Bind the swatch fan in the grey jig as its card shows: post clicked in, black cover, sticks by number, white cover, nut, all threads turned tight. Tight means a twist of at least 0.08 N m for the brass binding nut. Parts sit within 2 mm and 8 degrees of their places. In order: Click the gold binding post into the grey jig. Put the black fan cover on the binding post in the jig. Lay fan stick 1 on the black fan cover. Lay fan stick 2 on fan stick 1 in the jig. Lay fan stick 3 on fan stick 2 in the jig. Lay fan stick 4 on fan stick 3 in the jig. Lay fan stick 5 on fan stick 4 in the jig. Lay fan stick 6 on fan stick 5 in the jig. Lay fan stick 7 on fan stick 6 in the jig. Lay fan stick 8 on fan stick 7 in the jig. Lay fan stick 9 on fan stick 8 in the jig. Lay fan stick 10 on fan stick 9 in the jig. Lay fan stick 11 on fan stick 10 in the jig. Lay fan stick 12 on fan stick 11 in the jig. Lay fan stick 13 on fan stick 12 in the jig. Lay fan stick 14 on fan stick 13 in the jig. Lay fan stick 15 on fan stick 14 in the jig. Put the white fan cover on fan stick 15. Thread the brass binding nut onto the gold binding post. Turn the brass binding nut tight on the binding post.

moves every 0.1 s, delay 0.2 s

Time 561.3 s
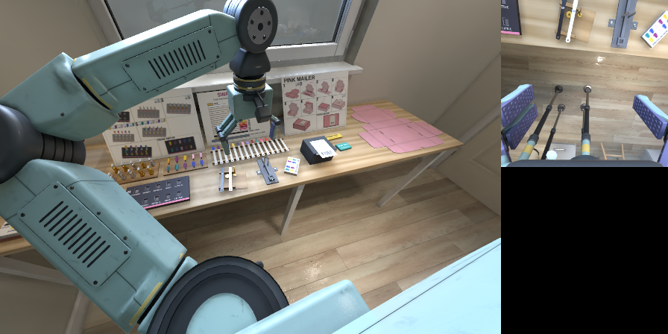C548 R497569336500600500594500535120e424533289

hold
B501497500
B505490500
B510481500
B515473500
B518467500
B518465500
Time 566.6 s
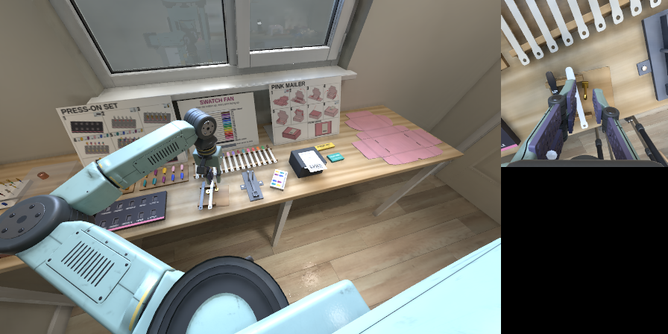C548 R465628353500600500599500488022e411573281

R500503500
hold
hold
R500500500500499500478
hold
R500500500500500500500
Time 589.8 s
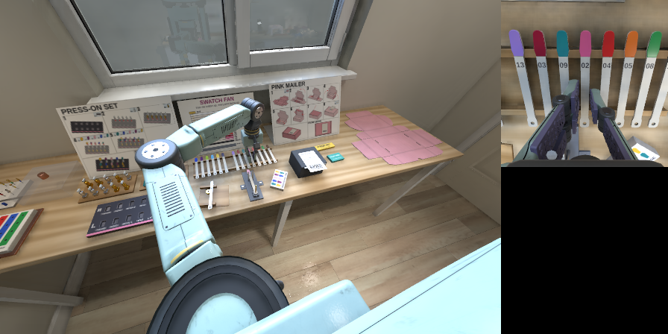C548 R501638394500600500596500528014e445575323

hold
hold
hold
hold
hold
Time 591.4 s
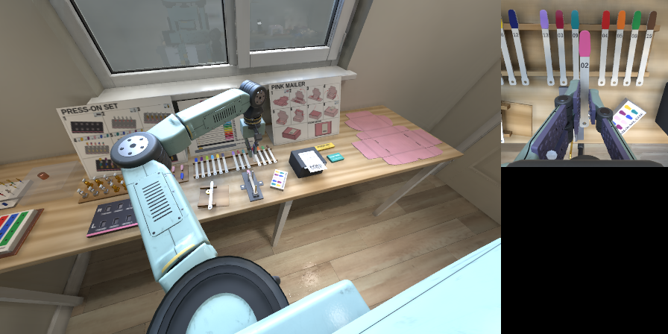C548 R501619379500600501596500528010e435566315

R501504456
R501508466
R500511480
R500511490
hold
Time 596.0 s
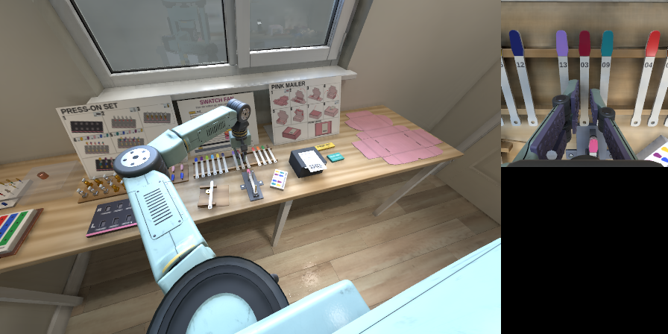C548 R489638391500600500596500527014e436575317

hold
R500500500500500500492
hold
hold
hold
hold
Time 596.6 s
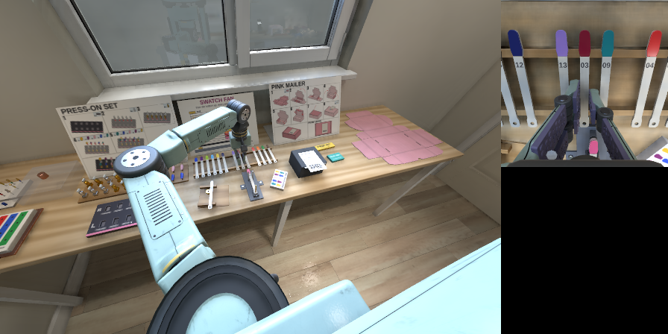C548 R489638391500600500596500527011e436575317

hold
R500494500
R500484500e500496500
R501471499
R502461495
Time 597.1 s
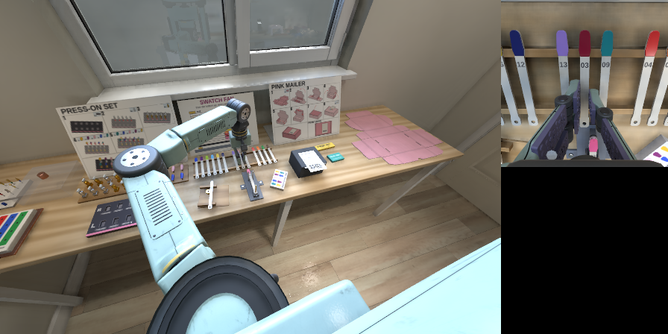C548 R489636391500600500596500527010e436574317

R505461485
R511472471
R516486459
R518495452
R519500448
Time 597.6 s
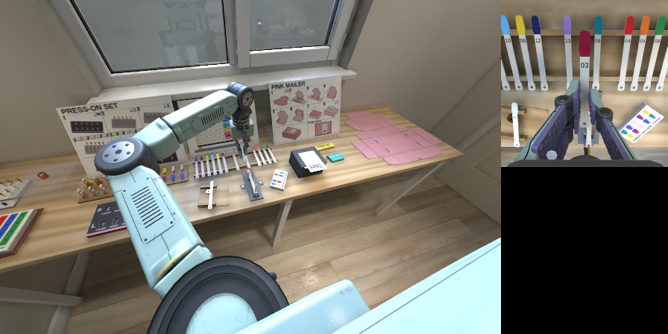C548 R492619382500600501596500527010e434567314

R519503450
R516507459
R509511475
R505511487
hold
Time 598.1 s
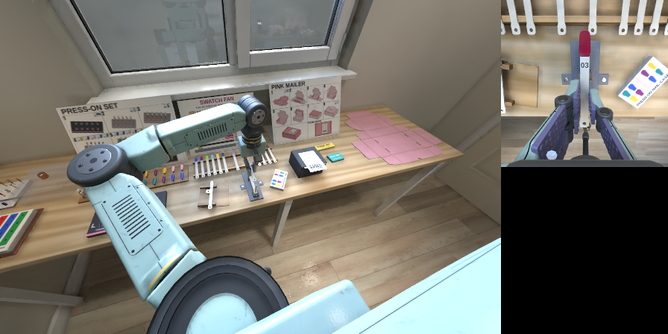C548 R501621358500600501596500527010e427565307

hold
hold
R500502500
R500505500
R500508499
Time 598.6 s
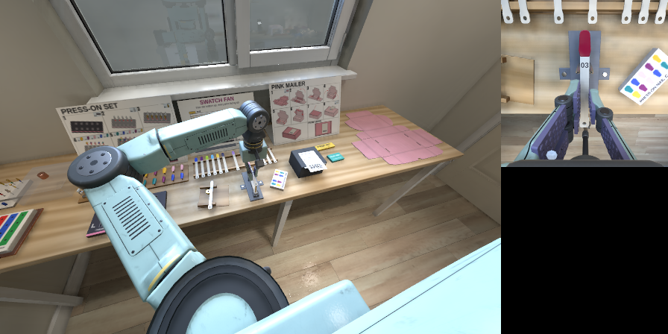C548 R502623356500600500596500527010e427567306

R500511500
R500516500
R500521500
R500519500
R500514499
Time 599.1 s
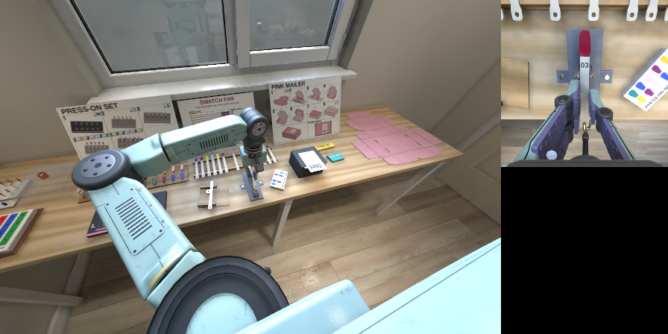C548 R502630356500600500596500527010e426570307

R500507500
R500502500
hold
hold
R500500500500500500510
R500500500500500500504
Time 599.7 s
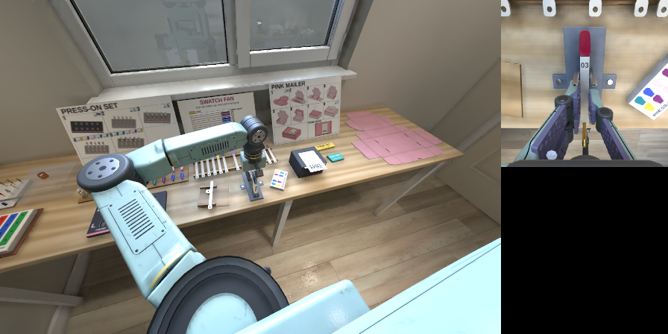C548 R502634356500600500596500527010e426572307

R500494500
R500485500
R500476502
R500471505e503489502
R502474516
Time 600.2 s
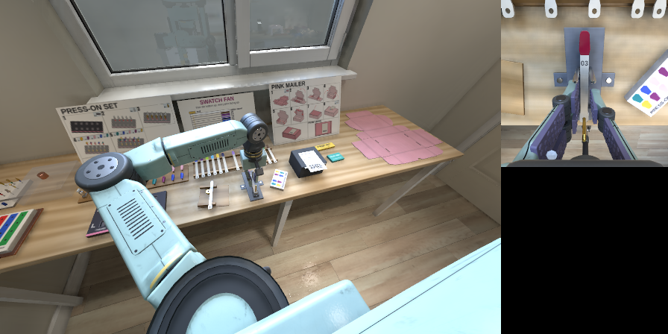C548 R502630356500600500596500527014e427569307

R505483533
R507492547
R507498552
R507502553
R507507554
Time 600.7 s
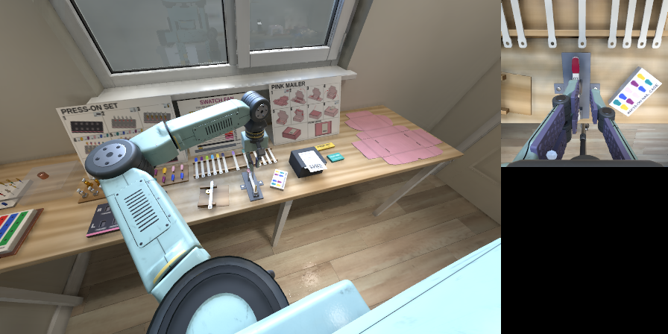C548 R504620372500600499596500527014e436566316

R507516549
R505527537
R503531522
R501527510
R500518502
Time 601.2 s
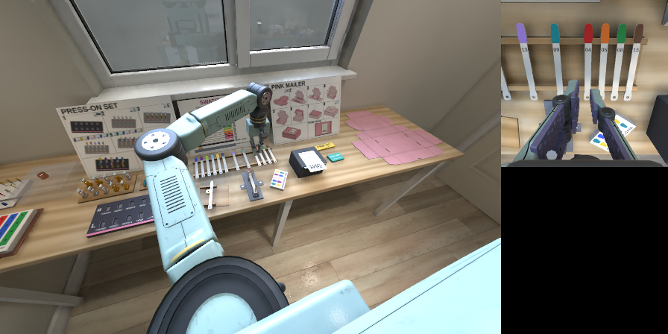C548 R507628395500600499596500527014e450571326

hold
hold
hold
R500505500
R500509500
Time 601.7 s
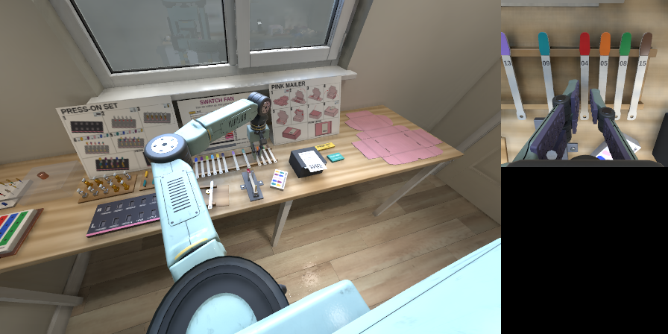C548 R507634396500600500596500527014e450573326

R500510499
R500508499
R500505500
hold
hold
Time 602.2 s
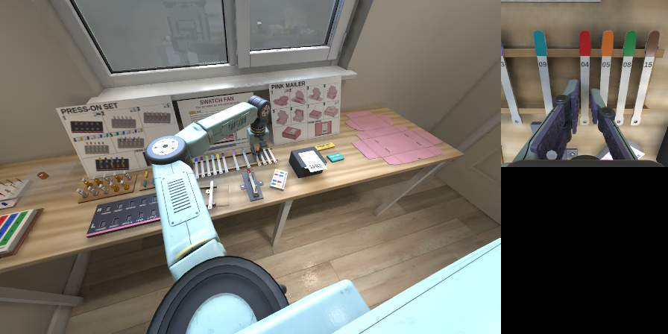C548 R507638396500600500596500527014e450575326

hold
R500500500500500500492
hold
hold
hold
hold
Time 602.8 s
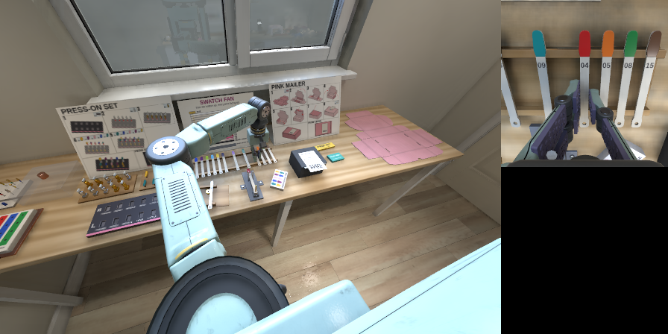C548 R507638396500600500596500527011e450575326

hold
R500495500
R500487500
R500475499
R500464498
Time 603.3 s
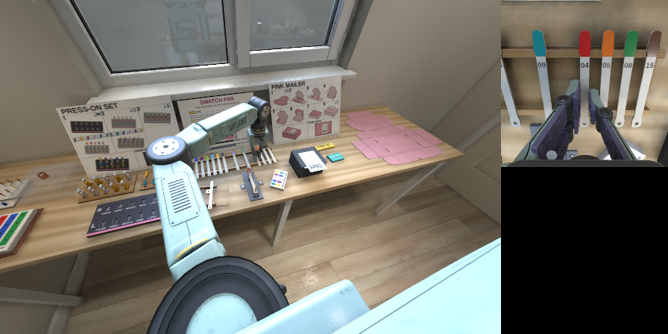C548 R507637396500600500596500527010e450574326

R498462490
R497469479
R495480467
R494490457
R493498451e470502478
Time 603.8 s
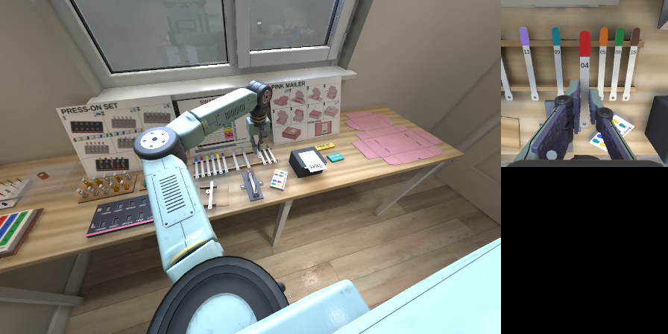C548 R507621392500600501596500527010e447566324

R493500448
R493502451
R494504456
R495508464
R497511477
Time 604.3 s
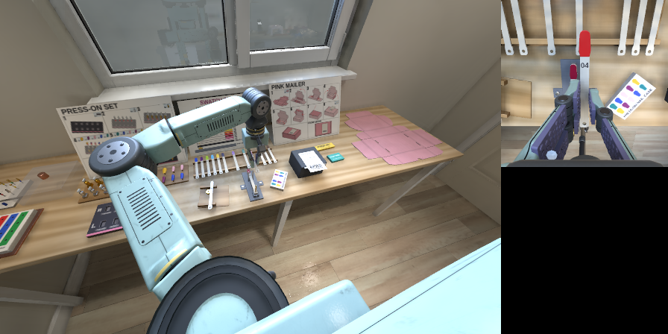C548 R504619367500600501596500527010e432565312

R498511489
hold
hold
hold
R501502500
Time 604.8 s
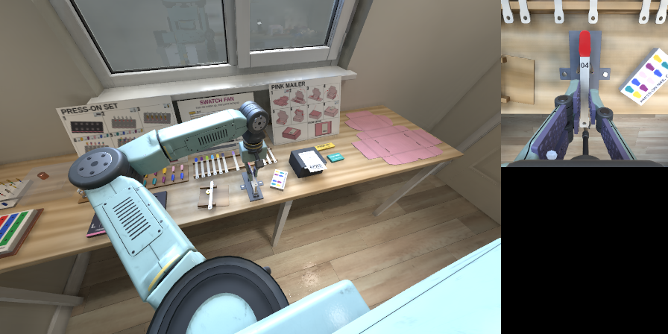C548 R502623356500600500596500527010e427567306

R501504500
R500507500
R500510500
R500516500
R500520500
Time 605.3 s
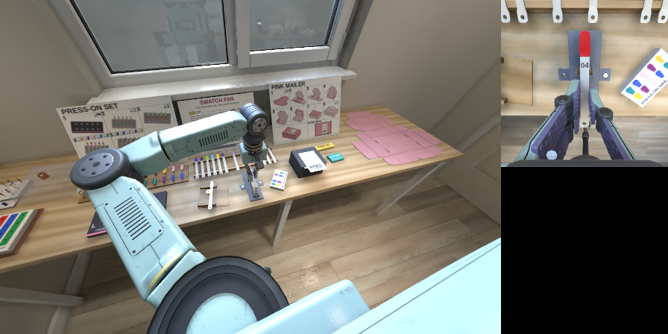C548 R502625356500600500596500527010e427568307

R500518500
R500513499
R500506500
hold
hold
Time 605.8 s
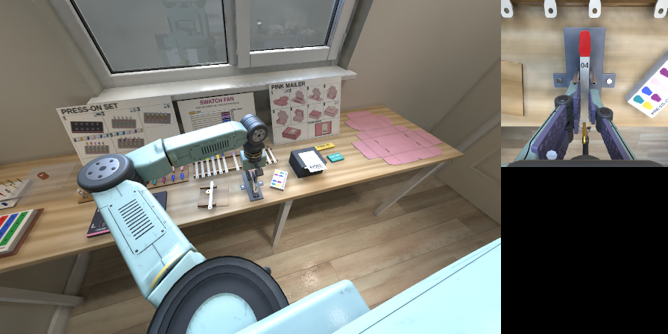C548 R502633356500600500596500527010e426572307

R500500500500500500510
R500500500500500500504
R500498500
R500489500
R500480501
R501473505
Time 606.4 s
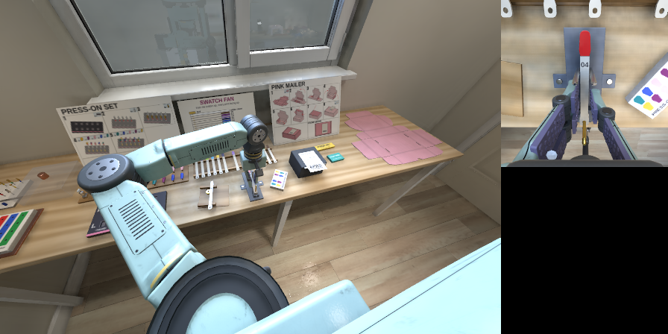C548 R502633356500600500596500527014e426571307

R504472512
R508480528
R512491542
R514497552
R515500554
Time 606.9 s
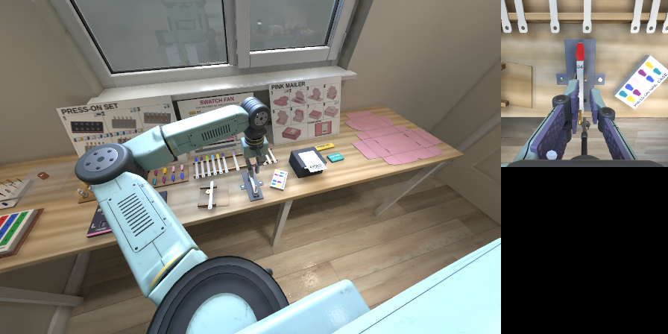C548 R504621364500600500596500527014e433566313

R516504555
R515509553
R512520542
R508530531
R504530516
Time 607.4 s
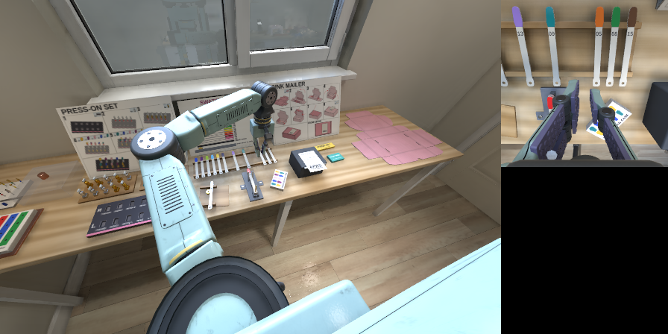C548 R512623392500600499596500527014e452568327

R501524506
R500513501
R500505500
hold
hold
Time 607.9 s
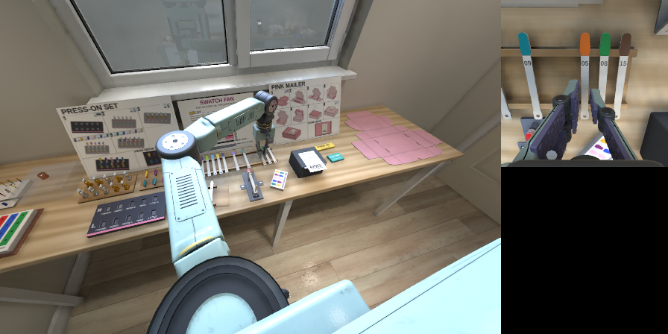C548 R514634398500600500596500527014e455573329

R499504499
R500508499
R500510500
R500509500
R500505500
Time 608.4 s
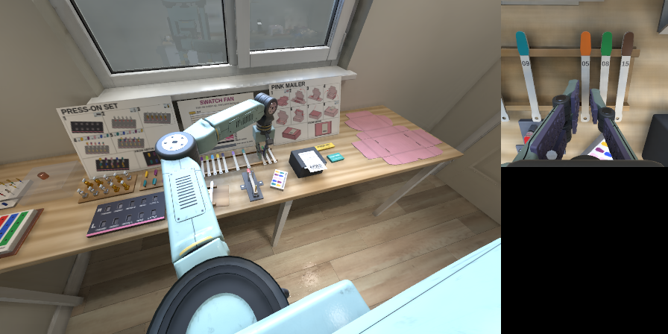C548 R513636398500600500596500527014e455574329

hold
hold
R500500500500500500492
hold
hold
hold
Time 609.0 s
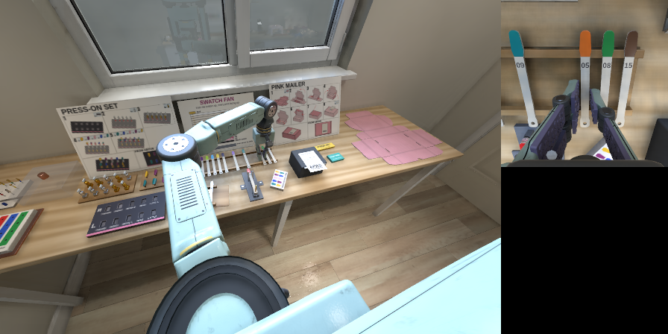C548 R513638398500600500596500527013e455575329

hold
hold
R500495500
R500486500
R500473499
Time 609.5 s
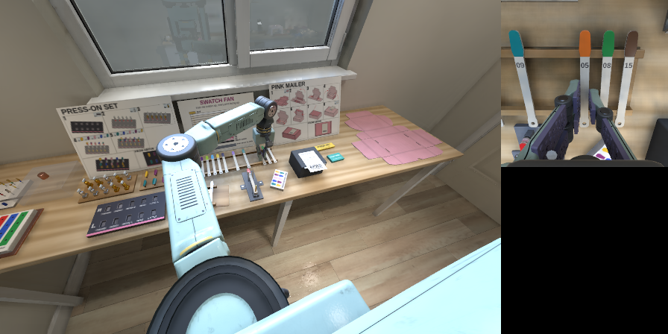C548 R513638398500600500596500527010e455574329

R499463497
R497462489
R493469477e482488489
R490482464
R487493455
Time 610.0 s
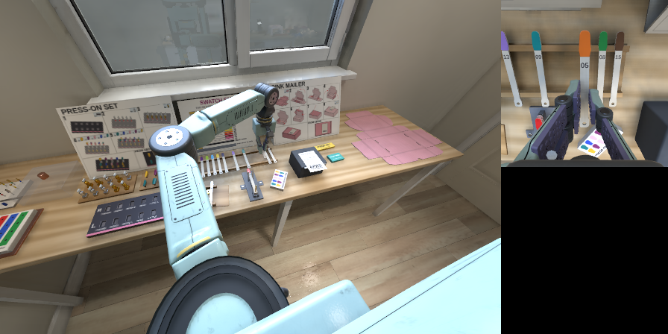C548 R513622394500600501596500527010e451566326

R486498450
R485500448
R486502450
R487504454
R490508463
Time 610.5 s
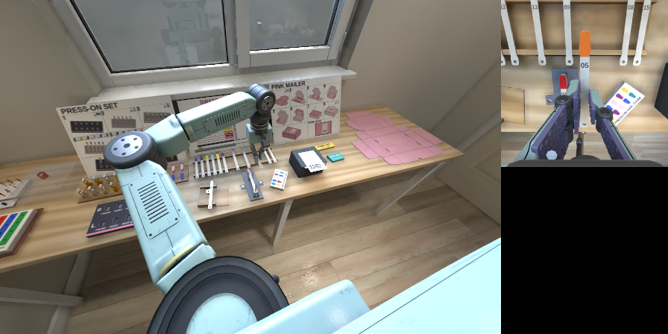C548 R506618370500600501596500527010e433565313

R494511477
R497511488
hold
hold
hold
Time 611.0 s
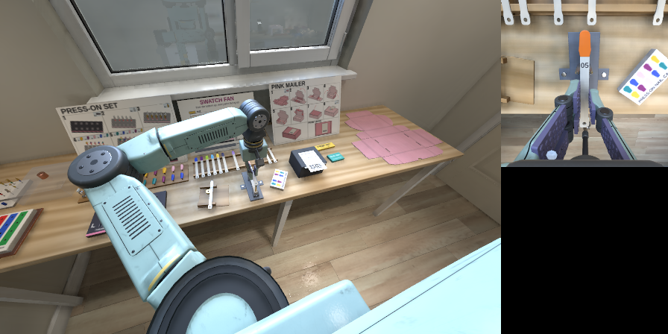C548 R502622356500600500596500527010e427566307

R500502500
R500504500
R500506500
R500509500
R500515500
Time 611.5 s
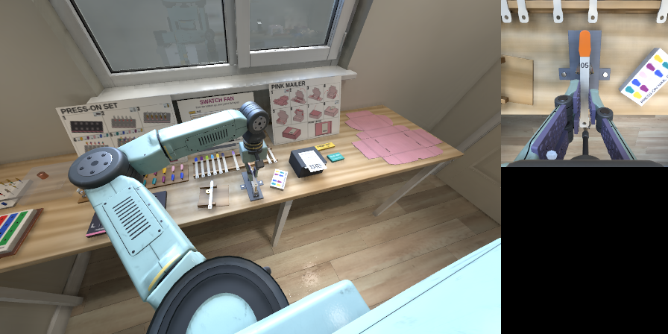C548 R502624356500600500596500527010e427567307

R500519500
R500517500
R500513500
R500506500
hold
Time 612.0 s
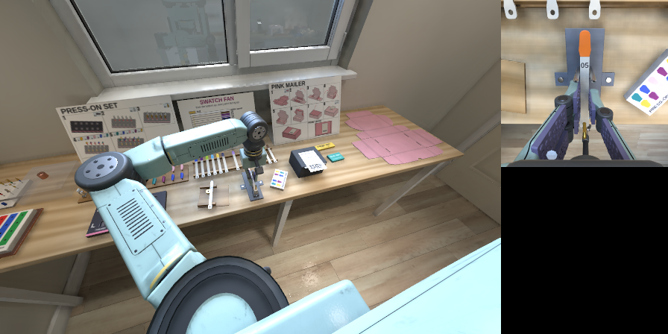C548 R502632356500600500596500527010e426571307

hold
R500500500500500500510
R500500500500500500504
R500495500
R500487500
R498479501
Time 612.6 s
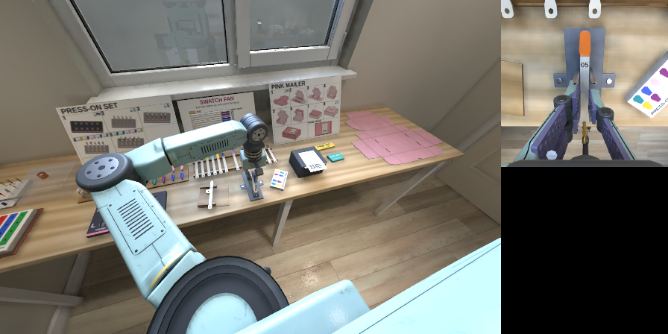C548 R502632356500600500596500527014e426571307

R496473503
R487476509
R475485518
R465492526
R460497529
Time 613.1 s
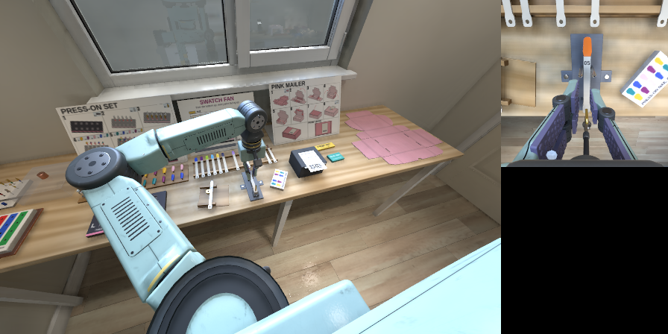C548 R500622358500600500596500527014e426566306

R459500530
R459501530
R459504530
R459508530
R466517525
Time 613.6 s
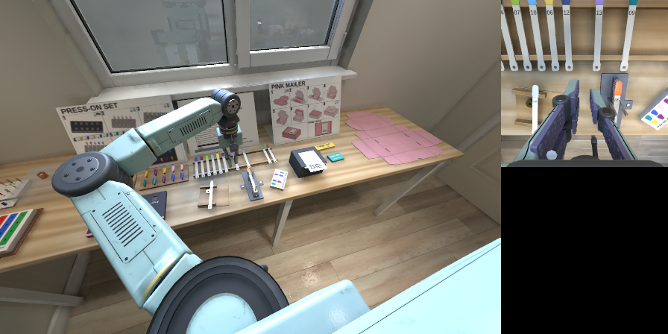C548 R477620374500600500596500527014e423567302

R476527518
R487529511
R496524504
R500515501
hold
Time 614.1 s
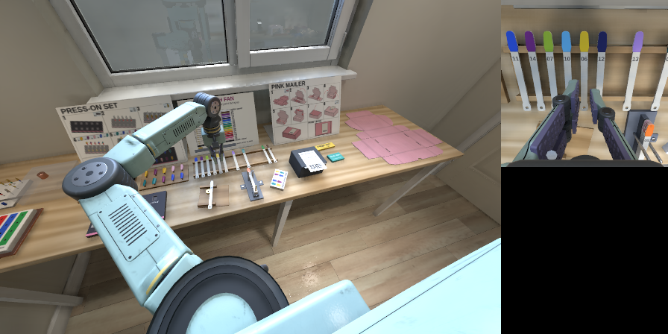C548 R464630384501600499596500527014e423572303

hold
R500500500
hold
R500503500
R501507499
R501509499
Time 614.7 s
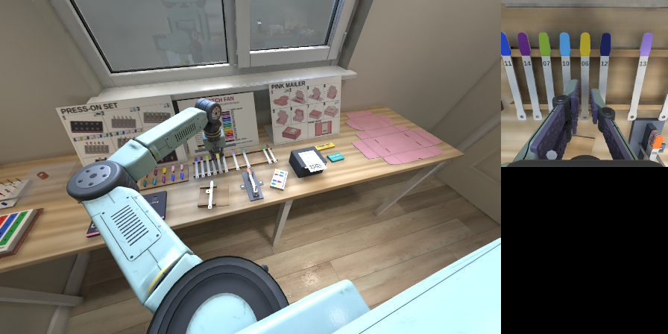C548 R463634384500600500596500527014e423574303

R500509500
R500506500
R500503500
hold
hold
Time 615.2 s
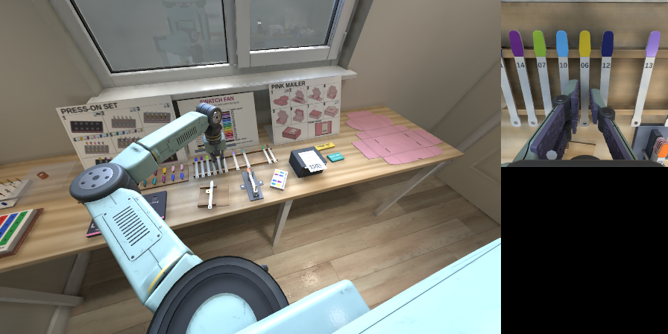C548 R464638384500600500596500527014e423575303

R500500500500500500492
hold
hold
hold
hold
hold
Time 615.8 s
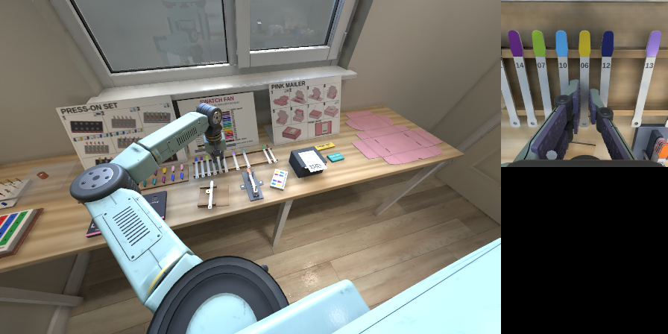C548 R464638384500600500596500527011e423575303

R500495500e500502501
R500485500
R501472499
R503461497
R511460491
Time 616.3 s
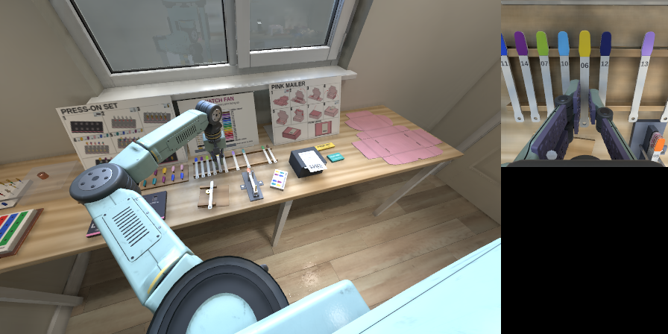C548 R464634384500600500596500527010e423575303

R523470483
R534484476
R542494470
R544499468
R545501467
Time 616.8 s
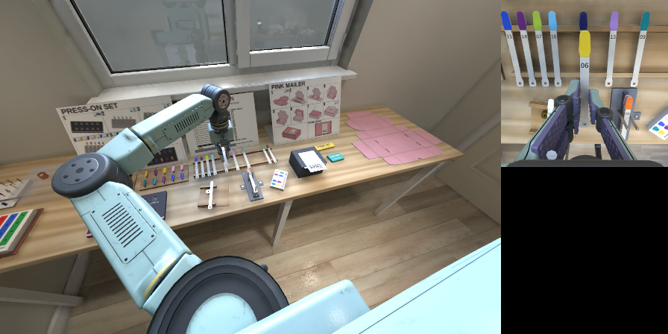C548 R477619374499600501596500527010e423566302

R543502468
R542503469
R534506476
R521511485
R510511493
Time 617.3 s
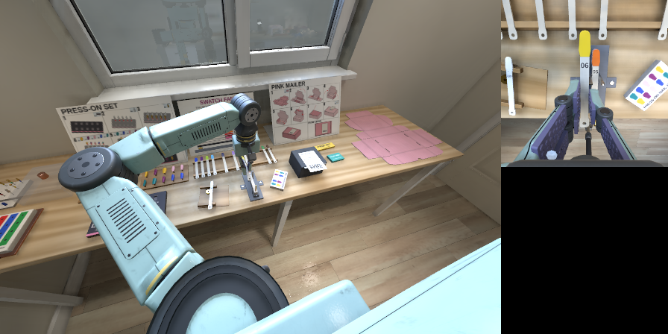C548 R499620358499600501596500527010e426565305

R504506498
hold
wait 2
R500501500
R500503500
R500506500
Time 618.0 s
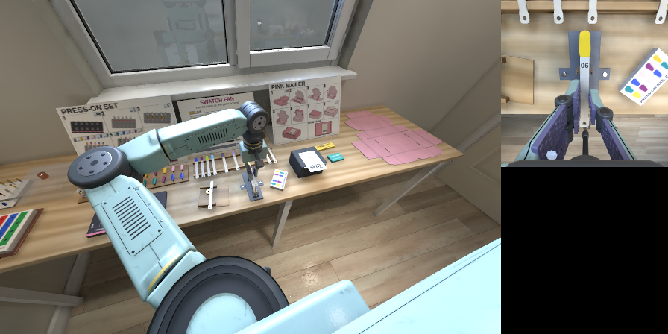C548 R502623356500600500596500527010e427567306

R500509500
R500514500
R500518500
R500515500
R500511499
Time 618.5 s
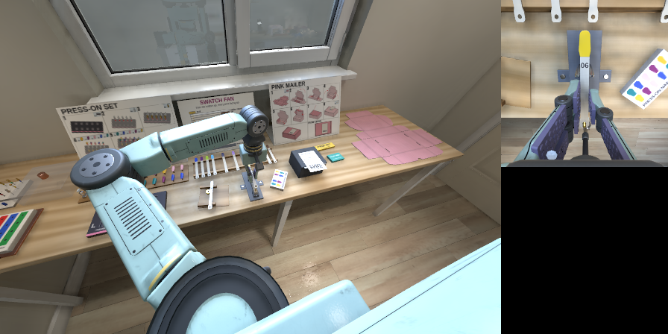C548 R502627356500600500596500527010e427569307

R500506499
hold
hold
hold
R500500500500500500510
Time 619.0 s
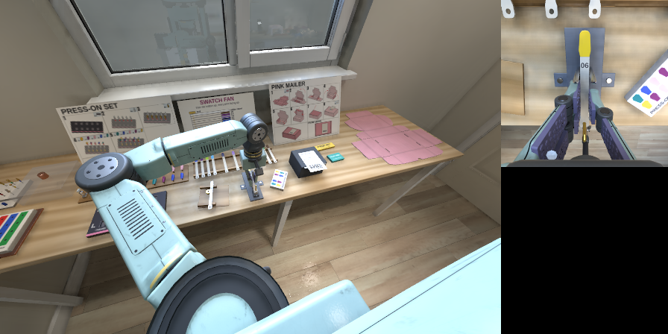C548 R502632356500600500596500527010e426571307

R500500500500500500504
R500494500
R500484500
R496476502
R490474505
R478478511
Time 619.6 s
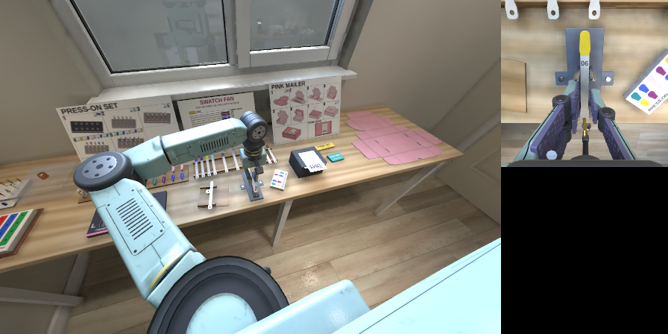C548 R502628356500600500596500527014e426568306

R464487517
R454495522e488504485
R450499524
R449500525
R449500525
